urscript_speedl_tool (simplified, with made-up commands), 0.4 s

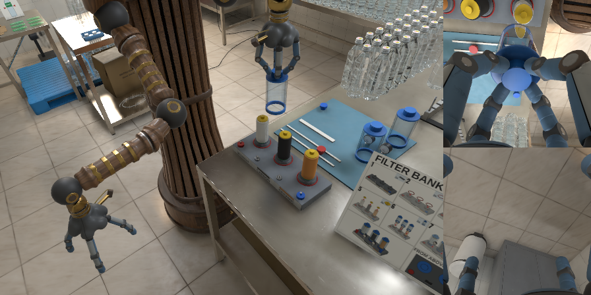R -505 931 532, 0 100 0, 27 0 -96, 195, tips 0 -110 179, 109 0 179, 0 109 179, -109 0 179. L 155 553 963, 1 100 1, -100 1 9, 35, tips 0 27 178, 28 0 179, 0 -28 179, -27 1 179. Base. Camera 924, -6 69 72, 100 8 0

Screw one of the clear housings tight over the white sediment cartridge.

right: speedl(in_tool([-0.003, 0.000, 0.002, 0.00, 0.00, 0.00]), a=5)
right: rq_move(0)
right: set_thumb([0.000, 0.000, 0.000])
right: set_index([0.000, 0.000, 0.000])
right: set_middle([0.000, 0.000, 0.000])
right: set_ring([0.000, 0.000, 0.000])
left: speedl(in_tool([0.060, 0.112, 0.017, 0.01, 0.00, -0.45]), a=5)
left: rq_move(228)
left: set_thumb([0.000, 0.000, 0.000])
left: set_index([0.000, 0.000, 0.000])
left: set_middle([0.004, -0.001, -0.001])
left: set_ring([0.000, 0.000, 0.000])
set_base([0.000, 0.000, 0.000])
